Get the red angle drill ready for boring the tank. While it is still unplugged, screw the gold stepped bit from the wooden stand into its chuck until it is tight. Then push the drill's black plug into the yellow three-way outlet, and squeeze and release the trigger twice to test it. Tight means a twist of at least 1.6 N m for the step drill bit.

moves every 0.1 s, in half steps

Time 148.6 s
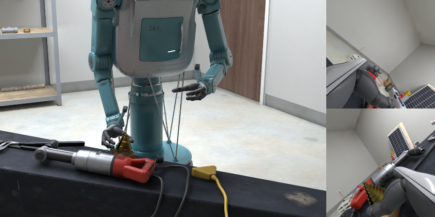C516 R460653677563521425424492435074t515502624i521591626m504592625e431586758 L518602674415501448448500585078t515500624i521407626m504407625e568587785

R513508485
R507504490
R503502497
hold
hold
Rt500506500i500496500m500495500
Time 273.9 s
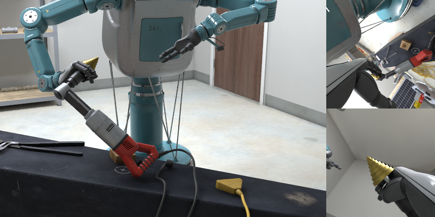C516 R437585660587528459511409459000t515553618i521554624m505538618e369540725 L509566676448527419571461442085t515503624i521404625m504403625e606528742

Rt508535470m500495496
Ri498471481m500496496
Rt506531475i499475485m500498498
Rt505525481i499479489m499500500 L501500501
Rt504519486i500484493m499502501 L501504501
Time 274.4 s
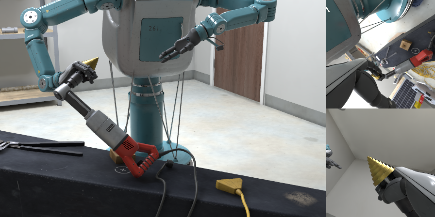C516 R437585660586529459511409459000t515552618i520555624m505538617e369540725 L509566676448527419571461442085t515503624i521404625m504403625e606528742

Rt502513490i502487495m499505502e493484496 L501512501e503522500
Rt502518486i499485493m498503501e492484494 L501518501e506532497
R499492499t501509493i497499500m499502501e490482493 L501524501e506536494
Rt500502499i498504503m499502502e492484494 L500526500e507538493
Rt499496502i499508504m499504503e493486498 L499532501e507546493
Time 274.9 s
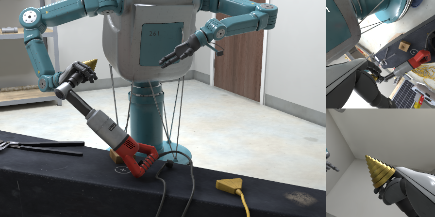C516 R436585660586529459511409459000t514556613i523547622m504542619e369540724 L509573676448527419571461442085t515503624i521404625m504403625e607535741

Rt499493504i500508503m499505503e494490506 L501536501e509552492
R500494503501500504500t500495502i501505502m499504502e496494510 L501538501e509558492
Rt500496502i501504502m499503502e498496516 L501542501e509566492
Rt499495502i501505503m499503502e500498520 L500542500e507572493
Rt499495502i502506503e502502523 L501542501e506576494
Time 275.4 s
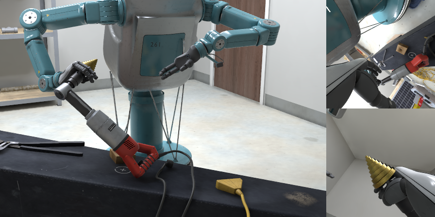C516 R436585661586529459511409459000t514555613i523549624m504543620e368541726 L509583676448527419571461442085t515503624i521404625m504403625e609552739

Rt498492502i502507503m499504502e505506531 L501542501e504578496
Re509514538 L501542501e503580497
Rt498497501i501502501m500503501e512518541 L500538500e500582497
R501496499t499501500i501499499m500501500e514518537 L500536500e499580496
Re514516531 L499532501e496574499
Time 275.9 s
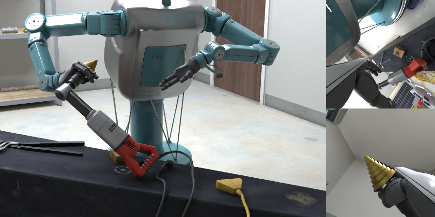C516 R437585660586529459511409459000t515552613i524550624m504544620e371546734 L509594676448528419571461442085t515503624i521404625m504403625e610572738

R500494500t498500500i500501500e512510527 L500526503e494566503
Rt498502499i500501500e510504521 L500518503e491560506
R499496501e508500514 L501516501e489552505
Rt498501500e504496510 L499510501e487544507
Rt499502499i501500500m500500499 Le487530507
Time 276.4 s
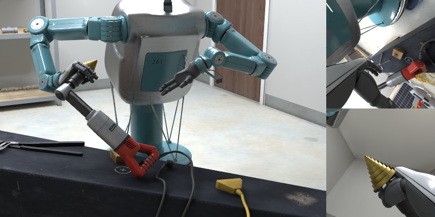C516 R436585660586529458511409459000t515553612i524549624m504544620e373550738 L509598676448527419571461442085t515503624i521404625m504403625e607587739

Rt499503499
Rt499504499i500499500m501499500 L501500501
Rt498503499i500500501m501500500
Rt498501500i500501501
Rt497496503i500504502m500502501
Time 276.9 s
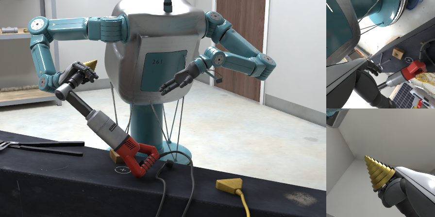C516 R436585660586528458510409460000t515552613i525551625m505545620e373550738 L509598676448527419571461442085t515503624i521404625m504403625e606589739

Rt497495503i500504502
Ri500503501
hold
Rt497497502
Rt497501500i500497499m500501500
Rt497503499i500496498m500500499
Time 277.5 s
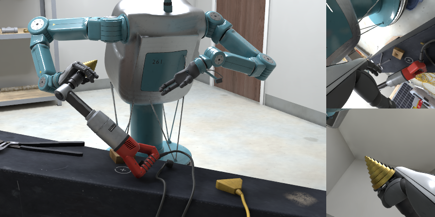C516 R436585660586528458510409460000t516551613i525554626m505544620e373550738 L509598676448527419571461442085t515503624i521404625m504403625e606589739

hold
Rt497502500i499499499m500501500
Rt498504499i499498499m500499500
Rt498503499i500499499m500499500
Rt497500500i500500501m500501500
Rt497502499i500499500m500500499
Rt498503499
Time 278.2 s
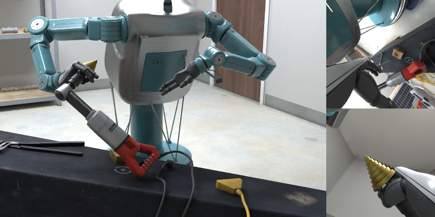C516 R436585660586528458510409460000t515551613i525553626m504544620e373550738 L509598676448527419571461442085t515503624i521404625m504403625e606589739

Rt497498502i499501500m500502501
Rt497502499i499499499m500500501
hold
Rt497500500i500499500m500501500
Rt498505498i500497499m500499499
Rt498505498
Rt497501500i500499499m500501500
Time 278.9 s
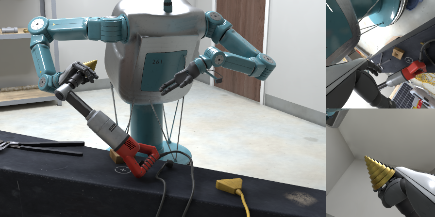C516 R436585660586528458510409460000t515551613i525551625m504544620e373550738 L509598676448527419571461442085t515503624i521404625m504403625e606589739

Rt497500501i500501501
Rt498502500i499500500
Ri499499499
Rt497496503i500503501m500503502
Rt497500500i501500500m500501500 L504500499500498503500
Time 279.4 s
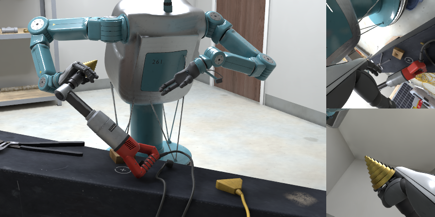C516 R436585660586528458510409460000t515551613i525553626m504545620e373550738 L509598676448527419571461442085t515503624i521404625m504403625e606589739

Rt497501500i500498500 L514504495503490506500
R496500504506496509500t497499501i500499500e501488507 L527510491507482507500
R481514512508490514500t497500501i499499500m500501501e503488511 L537514486510476510500
R470524518510484519500t496494503i499503501m500503502e503488509 L540514484510472510500
R464528518511482520500t496495503i499502501e501488504 L541516482511470511500
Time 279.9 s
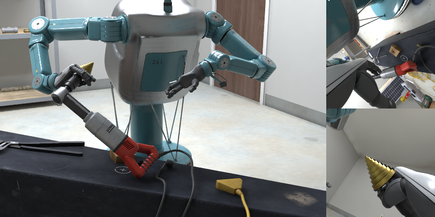C516 R432590663587535466519412457000t516550614i525555627m504545621e373550739 L517601673462530412584471454085t515503624i521404625m504403625e608592745

R464528518511482520500i500501500e499486499 L541516482510470513500
R464530518511482520500t497500500i500497498m500501500e497486491 L544514482510468513500
R463530516511482520500t497506497i500493496m500499499e497490491 L543514484510468513500
R463530514511482520500t498508497i500494497m500498499e497494489 L541516482511470511500
R463530514510482521500t498510495i500494497m500498498e497498489 L543516481511470511500
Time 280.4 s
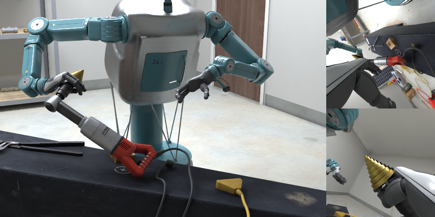C516 R423600668586548483536419454000t516550613i525550624m504544620e373551737 L529606667484536408596485477085t515503624i521404625m504403625e608597754

R463530514510480521500t498512494i499495497m500497498e497502489 L543514481511470511500
R462530512508480523500t497505498i499500500m500500499e497506486 L541514482510470513500
R463530511508482523500t498504499i499502501m501500500e497506483 L541514482510470513500
R462530509508482523500t498503499m501500500e497508483 L543516481511470511500
R463530508507482521500t497501500i500501501m500500501e497510480 L541514479511470511500
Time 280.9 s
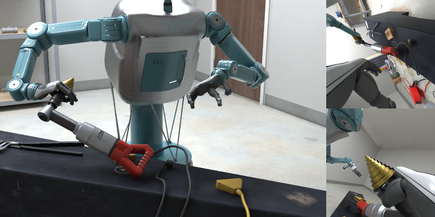C516 R414610671580561500555429456000t516551613i525551625m505545620e372555733 L541610662504544410600497503085t515503624i521404625m504403625e604602760

R463532508507482521500t497505497i500498499m500498499e498510477 L540514481510470513500
R463534508505482523500i500497499e499516476 L543514481510470513500
R463532505505480523500t498505498m500499499e500514477 L543514481511470511500
R465532504505480523500t498507497i499497499m500498499e500514475 L541514479511470511500
R465532501502482523500t498506497i499498499m500499499e500510472 L538510482508472511500
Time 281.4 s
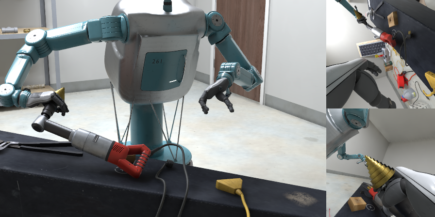C516 R405620674570570515569439461000t516551613i525551625m504544620e373562726 L551614658520553418596505527085t515503624i521404625m504403625e598607762

R465534501502482523500t497505498i499499499 L534512484508476509500
R466534499504480521500t497504499i499499500 L524508488506484506500
R467534498502480523500t497501500i500501501m500501500 L511502495503492503500
R467536498502482523500t498503499i500499500m500500499 L504500501
R469536497501482521500m500500499e504494446
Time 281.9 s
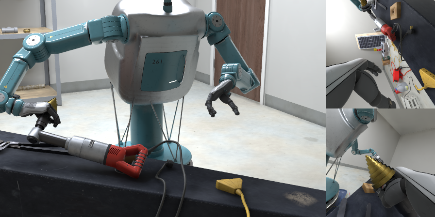C516 R396633675555578529583453471000t515551614i525552625m504545620e373565714 L556616655527558423592508539085t515503624i521404625m504403625e595609761

R470536495501480521500m500499500
R472536494501480521500t498504498i499498499
R470538492500480523500t497499501i499502501m500501501
R469540491500482523500t497501500i500501500m500501500
R475530491498484518500t498503499i500499500m500500499
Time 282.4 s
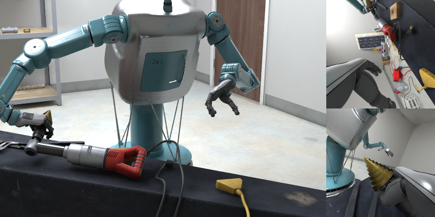C516 R388645674537584539593467484000t515550614i525553626m504545621e377569701 L556616655527558423592508539085t515503624i521404625m504403625e595609761

R486512494t498504498i500496498m500499499
Rt498508496i499494497m500498499
R496492496t498509496
Rt499512493i499493497m501497498
R496492496497498503500t499512493
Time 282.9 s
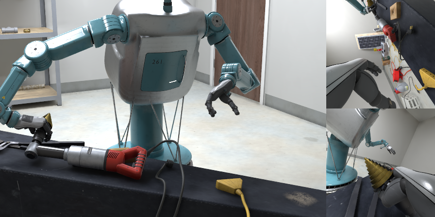C516 R387647674534585539594469485000t515551614i525549624m504545620e378571699 L556616655527558423592508539085t515503624i521404625m504403625e595609761

R497490497t499513492i499493497m501496498
Ri499495497m500496497
Ri499496498
Rm501497498
Rt503527481i497487491m501492495
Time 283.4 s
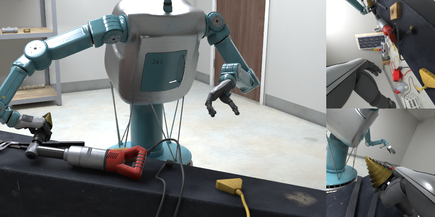C516 R387647674534586539594470485000t515553613i525547623m504543619e378570700 L556616655527558423592508539085t515503624i521404625m504403625e595609761

R499492499t505531477i496483488m502490494
R499496499494494506500t506530479i499480486
R496500501491490514500i502478485m502486491
R493502501488490520500t508529479m502486492
R493504501487490521500t508529479i501479486
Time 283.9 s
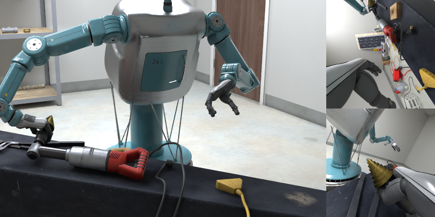C516 R386648675525589538597476491000t513557613i520547620m504546622e376566700 L556616655527558423592508539085t515503624i521404625m504403625e595609761

R491506503487490521500i500479486
R493506501486490522500t509529478m502485491
R491508503487492521500
R494506503487492518500
R494506503487494515500t509529479i498478485m502484491
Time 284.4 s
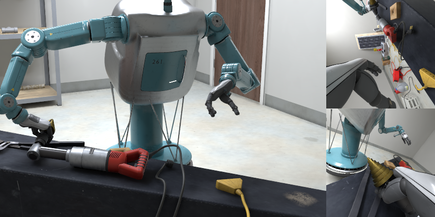C516 R384651676506595532600494500000t514558614i521547621m504547622e374558703 L556616655527558423592508539085t515503624i521404625m504403625e595609761

R496504501488496514500e491494531 L500500500
R496502499491496511500
R497500497491498508500t509529477m502483490e495502527
R499496499494500506500
hold
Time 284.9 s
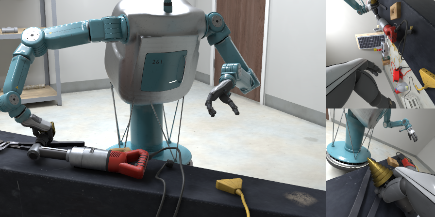C516 R383653677497597526600503503000t514558615i521546620m504547623e373558708 L556616655527558423592508539085t515503624i521404625m504403625e595609761

hold
R500500500500500500500
Ri498480487m502483489
R501496499
hold
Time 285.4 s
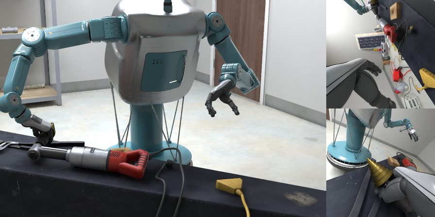C516 R383654677496596526600503504000t514558615i521546620m504547623e373558707 L556616655527558423592508539085t515503624i521404625m504403625e595609761

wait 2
Rt506524482i498483490m502487492
Rt501510493i500494498m501495497
Rt499499499i501500502m500501500
Rt498498498i501501501m500501500
Rt497498499i500501500m499502500
Rt497497499i501501500m500503500
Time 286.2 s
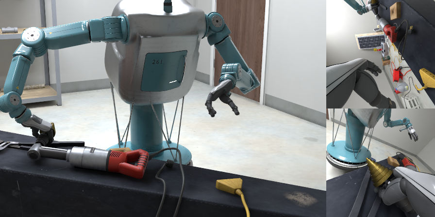C516 R383654677496596526600503503000t514556613i523550623m503548622e373558708 L556616655527558423592508539085t515503624i521404625m504403625e595609761

Rt497492502i501504501m499508501
Rt497475507i500517503m498520502
Rt498459509i500528504m500528502
Rt501451506i498534501m501525502
Rt503465501i494532497m501520499
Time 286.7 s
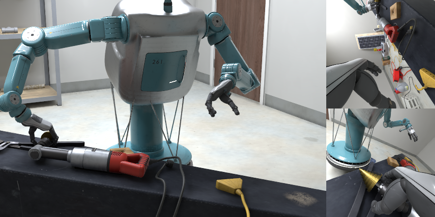C516 R383653676496597526600503503056t513510622i523583626m503579625e373558708 L556616655527558423592508539085t515503624i521404625m504403625e595609761

Rt501486501i498517499m501514500
Rt500500501i499506500m501506500
Rt500505502i501495502m501501501
Ri501493501m500499501
Ri501494500
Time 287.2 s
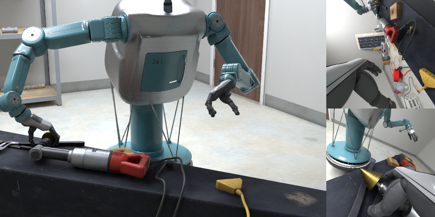C516 R383653677497596526600503503070t514505624i521591626m504588625e373558708 L556616655527558423592508539085t515503624i521404625m504403625e595609761

Rt501501501i500495499
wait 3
Ri500501500
R499496499
R499492499e500504514
R499492499
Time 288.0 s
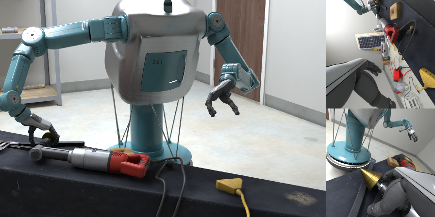C516 R383653676496596526600503504066t515506625i521587625m504588625e373558709 L556616655527558423592508539085t515503624i521404625m504403625e595609761

R501494499
R501496499
R500496500
R500494500
R501492499
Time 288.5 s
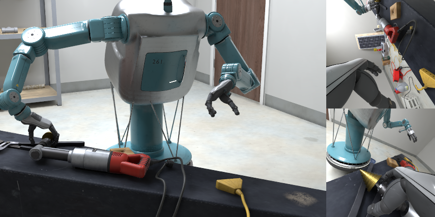C516 R383651676497596526600503503066t515506625i521587625m504588625e373558710 L556616655527558423592508539085t515503624i521404625m504403625e595609761

R503488500e498504518
R501486501e498508524
R503476500e497508528
R504466499e498502530 Le499500501
R504454499e499502534
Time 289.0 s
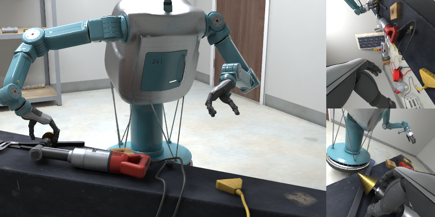C516 R384645676497597526600503503066t515506625i521587625m504588625e372560715 L556615655527558423592508539085t515503624i521404625m504403625e595609761

R504444499500500500500e499504537
R507432499e499500537
R507424499e501502535
R507422499e502506531
R509424497
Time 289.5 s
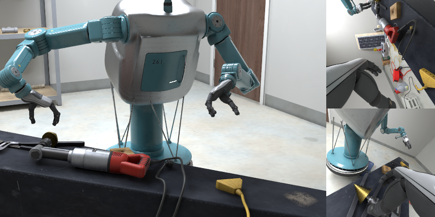C516 R385628676496597525600503503066t515506625i521587625m504588625e372560725 L556616655527558423592508539085t515503624i521404625m504403625e595610761

R507434499
R506448500
R504470499
hold
hold
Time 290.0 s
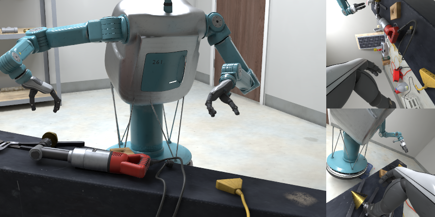C516 R386617675496597526600503503066t515506625i521587625m504588625e372558727 L556616655527558423592508539085t515503624i521404625m504403625e595610761

R500500500
hold
Li500498500
Lt500508499i500490497m500495499
Lt499519494i500479490m500484494
Lt499527488i500473485m500475489
Lt499523485i500477485m500477487
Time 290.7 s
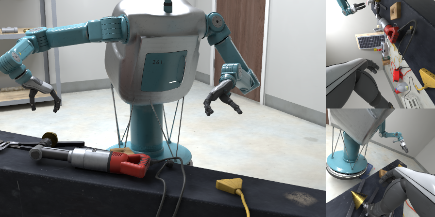C516 R387617676497597526600503504066t515506625i521587625m504588625e372558727 L556616655527558423592508539096t514516621i521388619m504392622e595610761

Lt500515488i500487491m500482489
Lt501507492m500490493
hold
Lt501501499
L500510497t500495505i500505504m500506505
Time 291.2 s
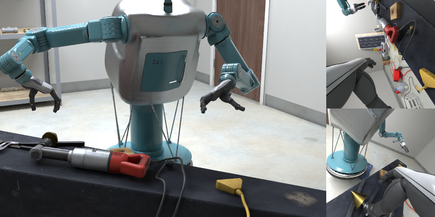C516 R386617676497597526600503504066t515506625i521587625m504588625e372558727 L556616655527558423592508539096t515537606i521371607m504370608e595610761

L502530490501500501500t500489509i500511509m500511509
L503552483503502503500t501488509i500505503m500503501
L503568477503504503500t501501499i500500501m500501501e499498496
L505580473503504503500t500501499i500503502m500504503e502496490
L505584473504504501500t500501499i500504503m500504503e499496484
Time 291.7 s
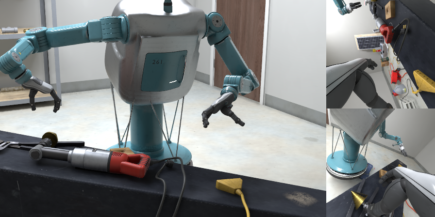C516 R386616676497597526600503503066t515506625i521587625m504588625e372558727 L557630651525560424592509537096t516529612i521377613m504377614e594610760

L505586473506504503500t500498501i500504503m500504503e496496479
L505584473504504504500t500498502e499492473
L505584473504504504500i500501501e502488465
L503584472506504503500t500499501
L503578475504504501500t500498501
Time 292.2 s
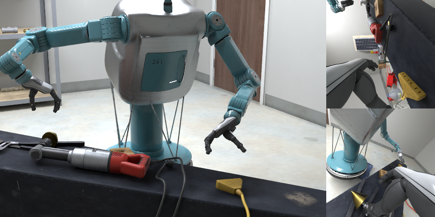C516 R386617675497597526600503503066t515506625i521587625m504588625e372558727 L558652644520564426593511534096t515526615i521381616m504381617e594608752

L503564480503504503500t500484506i500513505m500507502
L504544487t500499500i499500500m500500501e511472456
L504522493t500503499i500497499m500498500e507482476
Le503494492
Lm500499499
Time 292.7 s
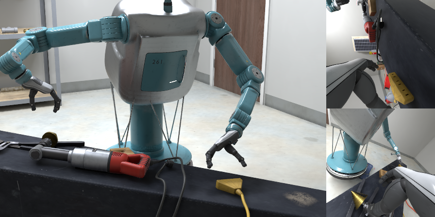C516 R386617676497597526600503503066t515506625i521587625m504588625e372558727 L558662640518565426594511533096t515524616i521382617m504381618e595603744

hold
L500500500501500499500
hold
L499508496t500496502i500506503m500505503
L502526484t500489506i500512507m500510507e475510485
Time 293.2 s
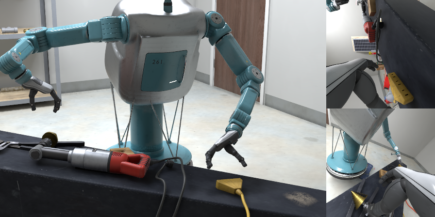C516 R386617676497597526600503504066t515506625i521587625m504588625e372558727 L558662640518565427594511533096t515525616i521382617m504381618e595603743

L503542475t500488507i500512507m500511507
L502546476i500511505m500512504
L502542479t500494503i500512503m500513502
L500532486t500491502
L499522490t500493501i500501500
